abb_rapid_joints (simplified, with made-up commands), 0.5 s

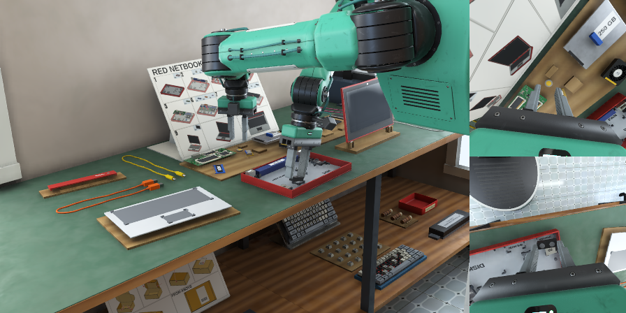R joints 94 -3 -121 107 -102 45 -68, 378 146 53, -2 25 -97, -3 97 25, 39. L joints 81 9 -101 58 89 -74 -10, 713 34 55, 0 0 -100, -87 -50 0, 30. Torso joints 672. Base. Camera -519 1151 582, 70 -63 -34, -67 -74 -3
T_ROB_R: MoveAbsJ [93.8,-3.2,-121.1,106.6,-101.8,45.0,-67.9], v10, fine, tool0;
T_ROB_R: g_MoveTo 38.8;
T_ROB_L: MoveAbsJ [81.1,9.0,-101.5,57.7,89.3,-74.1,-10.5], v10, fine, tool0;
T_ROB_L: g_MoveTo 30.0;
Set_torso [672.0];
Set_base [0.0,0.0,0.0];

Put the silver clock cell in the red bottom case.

T_ROB_R: MoveAbsJ [92.9,-3.6,-121.8,105.9,-103.5,44.4,-67.8], v30, fine, tool0;
T_ROB_R: g_MoveTo 33.4;
T_ROB_L: MoveAbsJ [80.7,8.9,-101.8,58.1,88.4,-73.5,-9.6], v20, fine, tool0;
Set_base [-0.1,-0.1,0.0];
